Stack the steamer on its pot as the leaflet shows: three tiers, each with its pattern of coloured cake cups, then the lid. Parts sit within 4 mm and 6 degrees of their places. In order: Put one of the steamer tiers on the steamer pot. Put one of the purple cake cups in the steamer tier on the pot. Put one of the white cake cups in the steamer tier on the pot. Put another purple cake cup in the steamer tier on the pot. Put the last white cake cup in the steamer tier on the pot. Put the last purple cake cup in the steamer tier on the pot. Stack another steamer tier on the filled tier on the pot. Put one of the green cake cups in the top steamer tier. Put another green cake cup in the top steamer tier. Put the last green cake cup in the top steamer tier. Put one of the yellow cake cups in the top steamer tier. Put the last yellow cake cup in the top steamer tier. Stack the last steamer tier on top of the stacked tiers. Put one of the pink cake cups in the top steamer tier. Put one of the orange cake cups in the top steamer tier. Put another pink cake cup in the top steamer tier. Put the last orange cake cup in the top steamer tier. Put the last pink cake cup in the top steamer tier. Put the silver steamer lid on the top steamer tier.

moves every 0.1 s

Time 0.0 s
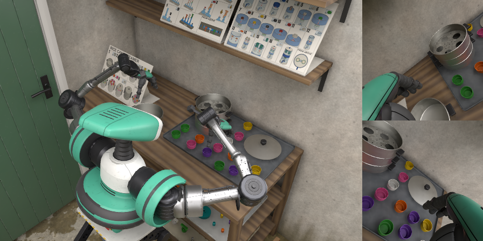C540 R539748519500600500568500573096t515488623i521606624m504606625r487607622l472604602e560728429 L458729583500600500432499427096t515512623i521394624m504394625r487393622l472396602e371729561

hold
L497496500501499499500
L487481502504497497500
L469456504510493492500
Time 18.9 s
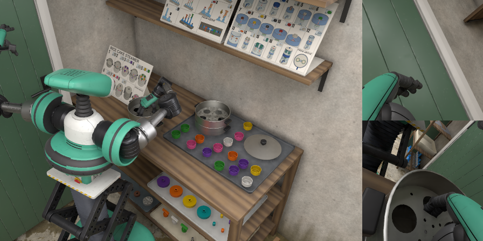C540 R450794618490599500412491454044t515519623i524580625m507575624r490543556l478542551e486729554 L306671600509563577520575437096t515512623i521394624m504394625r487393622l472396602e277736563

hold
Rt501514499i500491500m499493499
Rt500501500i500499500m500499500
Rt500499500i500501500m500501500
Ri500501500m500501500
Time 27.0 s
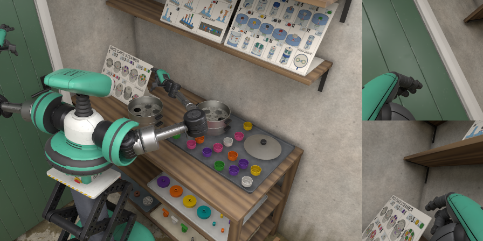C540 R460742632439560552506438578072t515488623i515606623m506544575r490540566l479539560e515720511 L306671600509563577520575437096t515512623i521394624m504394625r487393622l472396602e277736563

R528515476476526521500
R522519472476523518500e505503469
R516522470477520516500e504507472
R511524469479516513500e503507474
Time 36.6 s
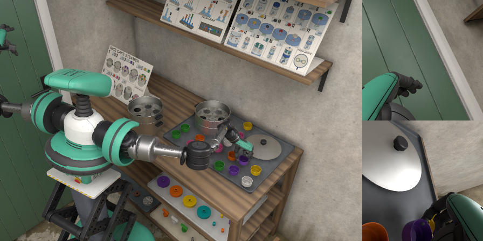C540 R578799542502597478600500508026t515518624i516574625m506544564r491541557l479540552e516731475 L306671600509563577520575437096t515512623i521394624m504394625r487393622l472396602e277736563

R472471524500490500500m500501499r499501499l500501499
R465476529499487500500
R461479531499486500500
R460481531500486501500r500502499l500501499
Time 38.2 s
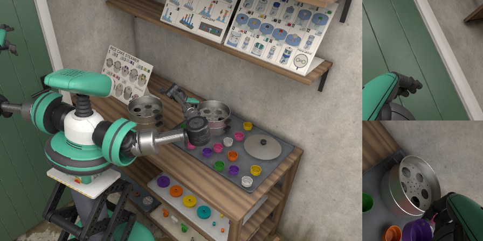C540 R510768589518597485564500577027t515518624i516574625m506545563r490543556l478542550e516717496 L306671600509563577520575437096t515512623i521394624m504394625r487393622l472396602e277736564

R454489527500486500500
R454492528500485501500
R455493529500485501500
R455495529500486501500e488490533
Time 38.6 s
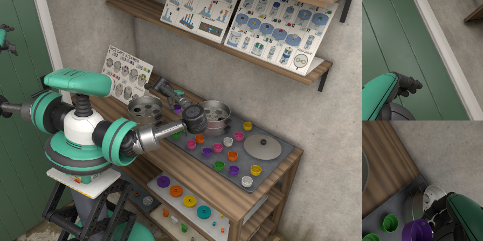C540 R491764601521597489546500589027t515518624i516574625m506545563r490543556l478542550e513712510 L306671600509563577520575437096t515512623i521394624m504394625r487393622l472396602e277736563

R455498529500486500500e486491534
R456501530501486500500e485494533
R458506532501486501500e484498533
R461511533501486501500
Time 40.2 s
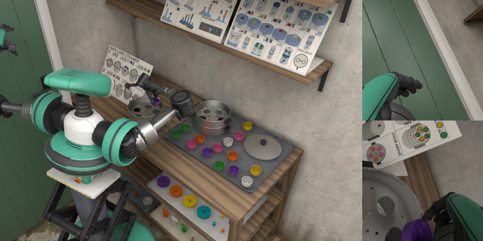C540 R462772625523597497512500599027t516517624i515574625m506545563r490543556l478542550e502714536 L306671600509563577520575437096t515512623i521394624m504394625r487393622l472396602e277736564

R501522500e500507503
R500523500e500505502
R500520500
R499516500
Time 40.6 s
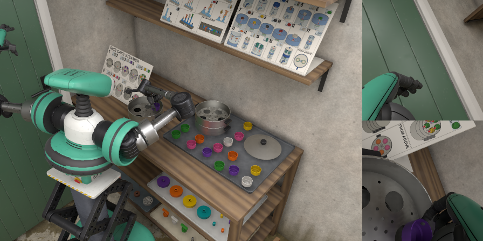C540 R462781626523597497512501599027t516517624i515574625m506545563r490543556l478542550e501717537 L306670600509563577520575437096t515512623i521394624m504394625r487393622l472396602e277736563

R500513500
R500510500t500515498
R500508500
hold
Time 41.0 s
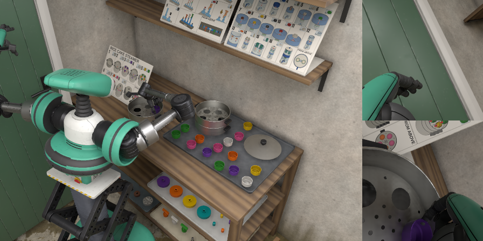C540 R462786626523597497512501599027t516518624i515574625m506545563r490543556l478542550e501719538 L306671600509563577520575437096t515512623i521394624m504394625r487393622l472396602e277736563

hold
R500500499
hold
Rt500511498i501489498
Rt500504500i500496500
Rt500499500i500501500
Rt500499500i500501500
Rt500498500i500501500
Rt500498500i500502500
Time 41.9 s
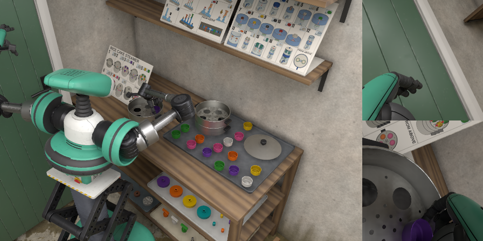C540 R462786625523597497512500599031t516515625i515577625m506545563r490543556l478542550e502719538 L306671600509563577520575437096t515512623i521394624m504394625r487393622l472396602e277736563

Rt500495500i500505500m500500502r500499501l500499501
Ri500506500m500499506r500499502l501497503
Rt499498500i500504500m500500506r500498506l500499504
Rm500500506r500499504l501498504
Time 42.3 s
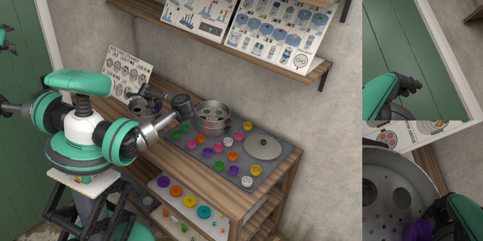C540 R462786625523597497512500599037t515511625i515582625m506544569r490541560l478540554e502719538 L306671600509563577520575437096t515512623i521394624m504394625r487393622l472396602e277736563

R500498500m500500505r500497504l501499505
R500488500m500499504r500498503
R501476499r500499503l500501503
R508467492m500500501l500500502
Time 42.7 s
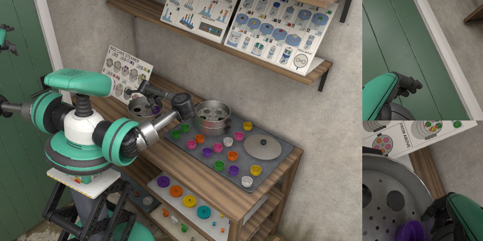C540 R462780625523597497512500599037t515511625i515582625m506543574r490539564l479539559e502717537 L306671600509563577520575437096t515512623i521394624m504394625r487393622l472396602e277736563

R516466482t500497500i500503500r500501502e513484476
R527473471500499501500e519488463
R535483464500498501500e525497452
R541491461500496503500r500500501e527506442
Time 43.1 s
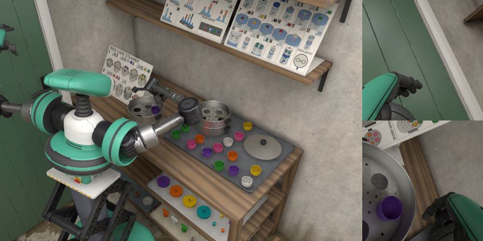C540 R474770613522598498510499600041t514508625i515585625m506544574r490540565l479539559e509713522 L306671600509563577520575437096t515512623i521394624m504394625r487393622l472396602e277736564

R544495461499493505500e524512437
R546498462499491506500e518517436
R546501463499491506500e512519438
R547504465499491507500
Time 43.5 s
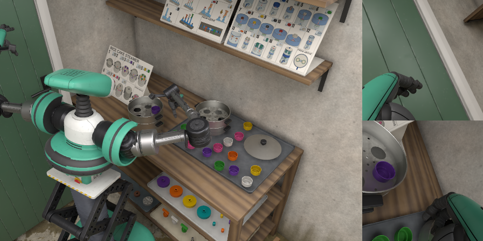C540 R493769597514599501497500600041t515508625i515585625m506544574r490540566l479539559e517720495 L306670600509563577520575437096t515512623i521394624m504394625r487393622l472396602e277736564

R548506468499491507500
R549510470499491506500
R550513472499491506500
R550516475498491506500
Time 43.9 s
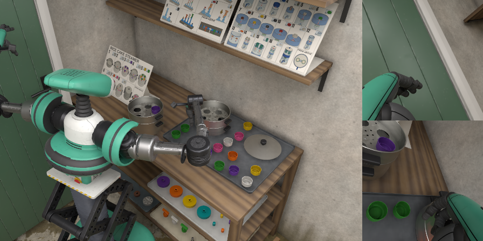C540 R513774585505600501485499599041t515508625i515585625m506544574r490540566l479539559e516728477 L306671600509563577520575437096t515512623i521394624m504394625r487393622l472396602e277736563

R550518479498491506500
R550520482499494504500
R550522485500497502500
R550524489
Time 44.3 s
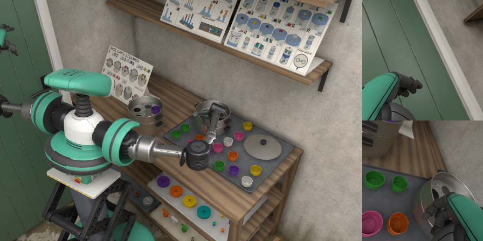C540 R534782578499600501477499597041t515508625i515585625m506544574r490540566l479539559e516731474 L306670600509563577520575437096t515512623i521394624m504394625r487393622l472396602e277736564

R549526493e504500515
R549528498
R548528502
R542527506
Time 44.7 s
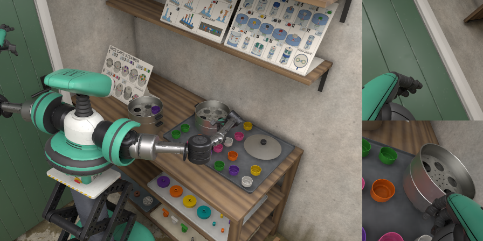C540 R555794577499600500478499597041t515508625i515585625m506544574r490540566l479539560e518732484 L306671600509563577520575437096t515512623i521394624m504394625r487393622l472396602e277736564

R535522509500499499500
R520513507
hold
R500499500
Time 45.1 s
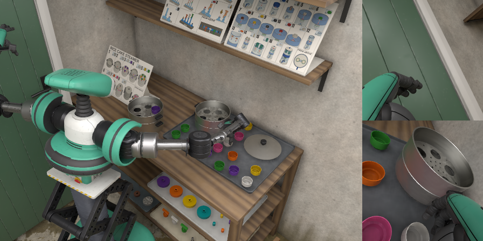C540 R562799579500600500477500597041t515508625i515585625m506544574r490540566l479539559e518735494 L306671600509563577520575437096t515512623i521394624m504394625r487393622l472396602e277736564

hold
hold
hold
R501500501
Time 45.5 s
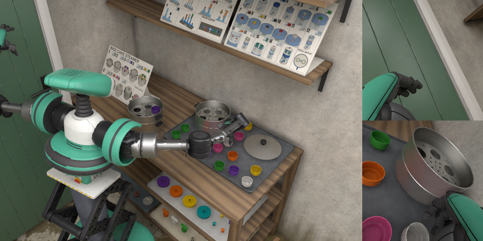C540 R562799579500600500477500597041t515508625i515585625m506544574r490540566l479539559e518734493 L306671600509563577520575437096t515512623i521394624m504394625r487393622l472396602e277736564

hold
hold
hold
R503501505499500500500
R506503509
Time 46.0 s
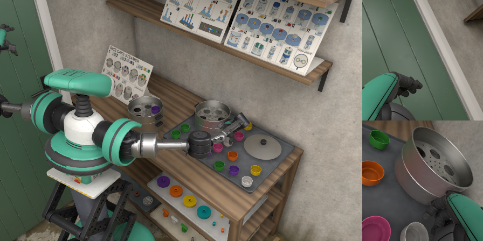C540 R563799580500600500477500597041t515508625i515585625m506544574r490540566l479539559e518735495 L306670599509563577520575437096t515512623i521394624m504394625r487393622l472396602e277736564

R504505508
R502508502
R501511499
R500514499
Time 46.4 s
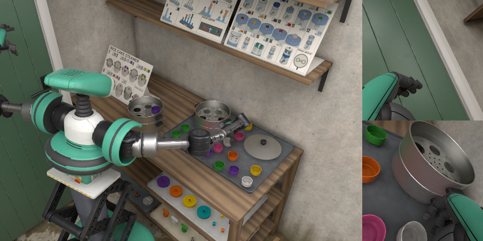C540 R564802582500600500477500597041t515508625i515585625m506544574r490540566l479539559e518737499 L306671600509563577520575437096t515512623i521394624m504394625r487393622l472396602e277736564

R499513500
R500510500
R500506500
hold
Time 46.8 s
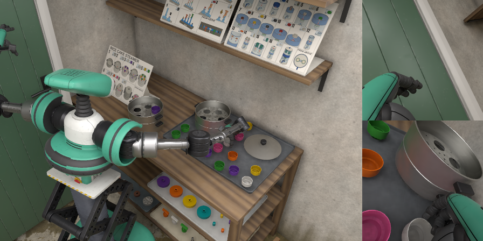C540 R564807582500600500477500597041t515508625i515585625m506544574r490540566l479539559e518739500 L306671600509563577520575437096t515512623i521394624m504394625r487393622l472396602e277736564

hold
Rt500502500i500497500
Rt500504500i500495500
Ri500495500
Rt500503500i500495500
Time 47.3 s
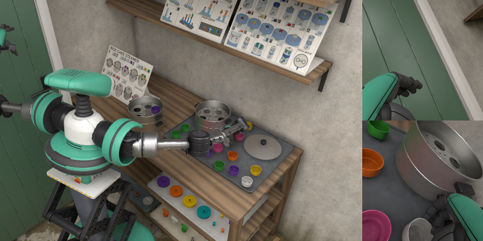C540 R564807582500600500477500597036t515511625i515581625m506544574r490540566l479539560e518739500 L306671600509563577520575437096t515512623i521394624m504394625r487393622l472396602e277736564

Rt500503500i500495500
Rt500503500i500495500
Rt500503500i500495500
Rt500499500i501500500
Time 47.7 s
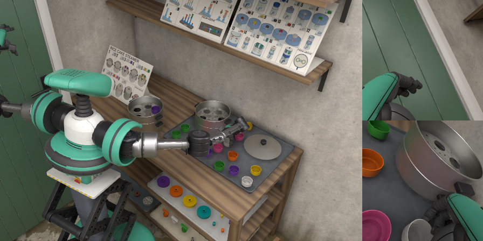C540 R564807582500600500477500597031t514513625i515576625m506544574r490540566l479539559e518739500 L306671600509563577520575437096t515512623i521394624m504394625r487393622l472396602e277736564

Rt501505499i501495499r500501499
Rt501511499i501490499m500500497r500500497l500501498
Rt501515498i501486498l501500497
Rm500500497r500500497l501500497
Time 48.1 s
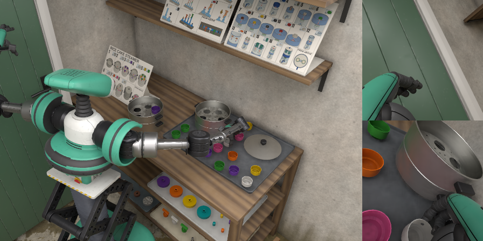C540 R564807582500600500477500597028t515515624i515574625m506544571r490540563l479539557e518739500 L306671600509563577520575437096t515512623i521394624m504394625r487393622l472396602e277736564

Rt501516498i501485497m500500497r500500497l501501497
Rm500500497r500500497l501500498
Rm500500497r500500497l500500498
R500497500i502485497m500500497r500500497l500500498
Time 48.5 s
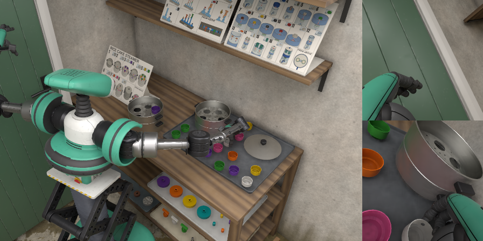C540 R564807582500600500477500597028t515516624i514574625m506544567r491540560l479539554e518739500 L306671600509563577520575437096t515512623i521394624m504394625r487393622l472396602e277736564

R500488500
R498476500m500500497r500501498l500501498e502487495
R489466501
R477462502
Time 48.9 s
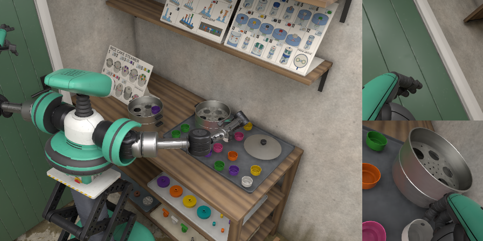C540 R561796582500600500477500597028t515516624i515574625m506544564r491541557l479540552e518734497 L306670600509563577520575437096t515512623i521394624m504394625r487393622l472396602e277736564

R466464503t500514498m500501498r499501499l500501499
R458467505
R453470507
R451472508r500502499
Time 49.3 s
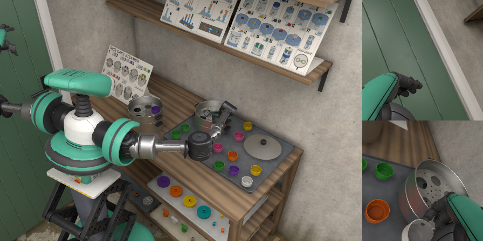C540 R543783584501600500477500597028t515516624i515574625m506545563r490541557l478541551e518729486 L306671600509563577520575437096t515512623i521394624m504394625r487393622l472396602e277736564

R450474509e499491489
R450476510500501501500e498491492
R450478511500504500500e500491497
R449479513500508500500
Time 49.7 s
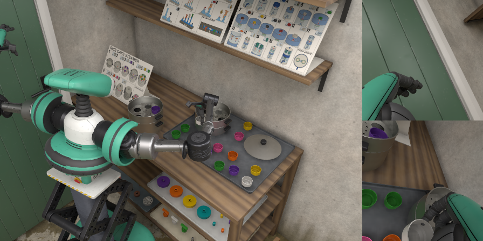C540 R522773589501600500480500598028t515516624i515574625m506545563r490543556l478541551e517726482 L306671600509563577520575437096t515512623i521394624m504394625r487393622l472396602e277736564

R448481514500512500500
R448483516500514501500
R449485517500516501500
R448487518500516500500e498480525
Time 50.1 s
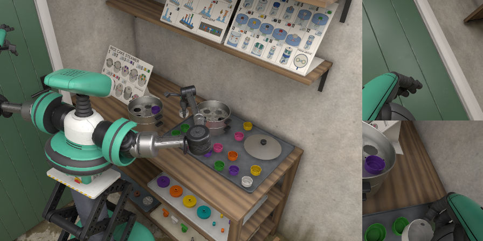C540 R500766595500600499501501600028t515516624i515574625m506545563r490543556l478541551e517722486 L306671600509563577520575437096t515512623i521394624m504394625r487393622l472396602e277736564

R448489520501516500500
R448490521501516500500
R448493522501516500500
R448495523500516500500e484475550
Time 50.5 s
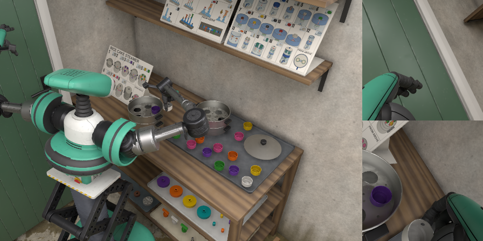C540 R478763604500600500523500597028t515516624i515574625m506545563r490543556l478541551e515712502 L306671600509563577520575437096t515512623i521394624m504394625r487393622l472396602e277736564

R448498524500517500500e478475554
R449499526501517500500e472479556
R450502527501516500500e467483555
R451505528501515500500
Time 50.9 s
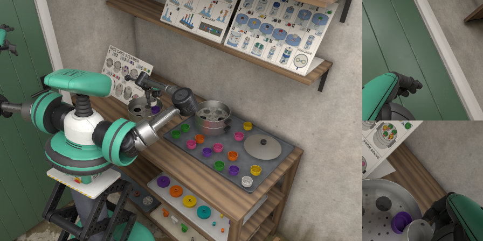C540 R457764615500600500546500589028t515516624i515574625m506545563r490543556l478541551e504703525 L306671600509563577520575437096t515512623i521394624m504394625r487393622l472396602e277736564

R452508529501511500500
R454511529500506500500
R460511528e463504537
R468511525e470505527
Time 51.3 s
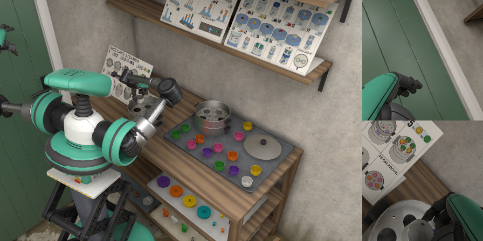C540 R439768627500600499553501585028t515516624i515574625m506545563r490543556l478541551e488704545 L306671600509563577520575437096t515512623i521394624m504394625r487393622l472396602e277736564

R481507515e481504516
Rt499514498
hold
R502499499501500501500
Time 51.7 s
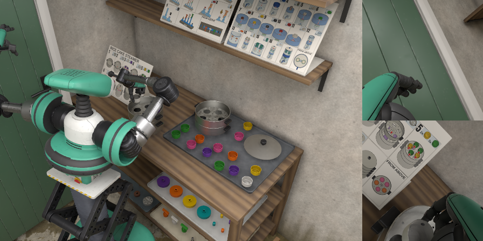C540 R435769630500600500553500585028t514516624i515574625m506545563r490543556l478541551e483705549 L306670600509563577520575437096t515512623i521394624m504394625r487393622l472396602e277736564

hold
hold
R498504499
R497510497
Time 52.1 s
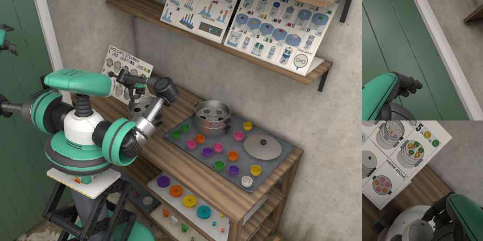C540 R435771629499600500553500585028t514516624i515574625m506545563r490543556l478541551e483705549 L306671600509563577520575437096t515512623i521394624m504394625r487393622l472396602e277736564

R497518497
R499524499
R500525500
R500522500
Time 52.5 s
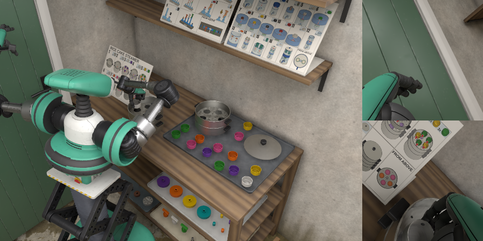C540 R435780629499600500553501585028t514516624i515574625m506545563r490543556l478541551e483709551 L306671600509563577520575437096t515512623i521394624m504394625r487393622l472396602e277736564

R500518499e498505504
R500514499
R500510500
R500508500
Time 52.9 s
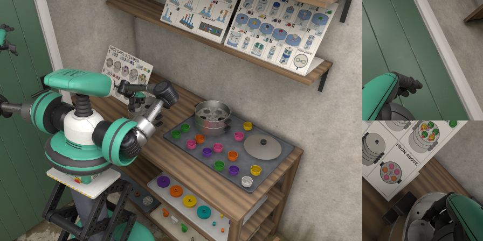C540 R435786629499600500553500585028t513516624i515574625m506545563r490543556l478541551e483711552 L306671600509563577520575437096t515512623i521394624m504394625r487393622l472396602e277736563

hold
Rt502514498
hold
hold
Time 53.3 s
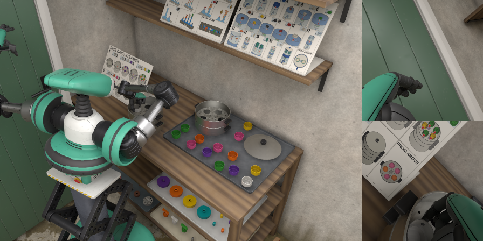C540 R435786629499600500553500585028t514516624i515574625m506545563r490543556l478541551e483712552 L306671600509563577520575437096t515512623i521394624m504394625r487393622l472396602e277736564

R500500500
hold
Rt501511499i502488498
Rt500504500i500496500
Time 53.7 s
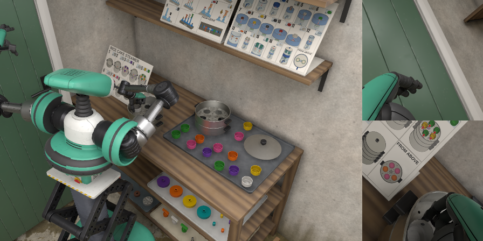C540 R435787629499600500553500585028t514516625i515574625m506545563r490543556l478541551e483712552 L306671600509563577520575437096t515512623i521394624m504394625r487393622l472396602e277736564

Rt500499500i500501500
Rt500499500i500501500
Rt500499500i500501500
Rt500498500i500502500
Rt500495500i500506500m500500502r500499501l500499501
Ri500506500m500499506r500499502l501498503
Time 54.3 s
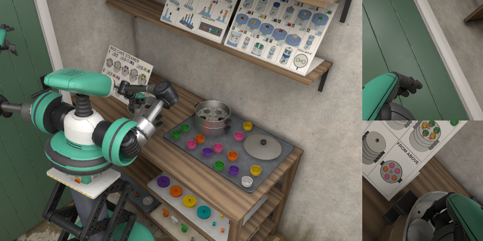C540 R435787629499600500553500585035t514512625i515578626m506545563r490543556l478541551e483712552 L306671600509563577520575437096t515512623i521394624m504394625r487393622l472396602e277736564

Rt500499500m500498507r500498506l500498505
Rt501501500m500499507r500499504
R500498500m500500505r500497504l500500502
R500489500m500501504r500498503l501500502
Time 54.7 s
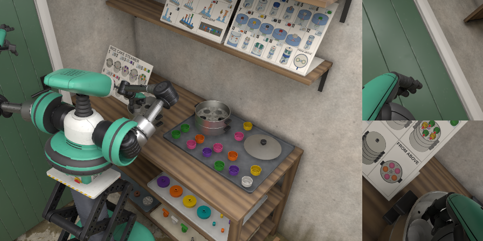C540 R435786629499600500553500585037t515511625i515582626m506543572r490540562l478539556e483712552 L306671600509563577520575437096t515512623i521394624m504394625r487393622l472396602e277736564

R502478499r500499503
R508468497500497499500
R517465494499492499500t500497500i500503500r500501501l500500502e516483481
R531471489499488499500r500501501e528486471
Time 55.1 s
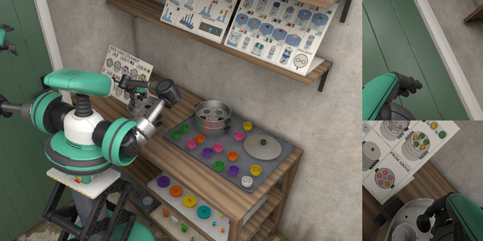C540 R438775628501600500548500588038t515511625i515583626m506544574r490539565l479539558e486707547 L306671600509563577520575437096t515512623i521394624m504394625r487393622l472396602e277736564

R543481484499484499500r500501501e538494462
R549488481499482498500e541501457 Le499501496
R550492479499482498500r500500501e538506455
R549494477499482498500e534509453
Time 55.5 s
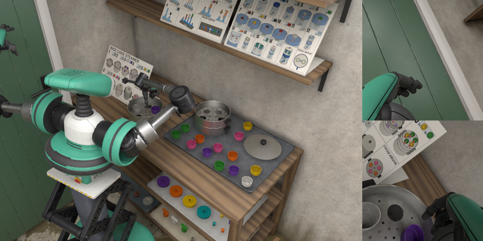C540 R457768620503600499526500597041t515508625i515585626m506544574r490540566l479539559e502706530 L306670600509563577520575437096t515512623i521394624m504394625r487393622l472396602e277736563

R548498475499482498500e530511451
R547500475499482498500
R547501474499482498500
R547504472499482498500
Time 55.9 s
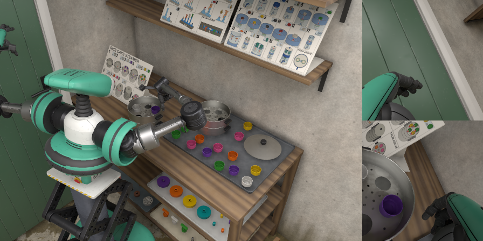C540 R477768610507600500500500600042t515508625i515585626m506544574r490540566l479539559e513712509 L306671600509563577520575437096t515512623i521394624m504394625r487393622l472396602e277736563

R546505471499482498500
R545506471499481498500
R545507471499481499500e504517463
R544508470500481499500e502515465
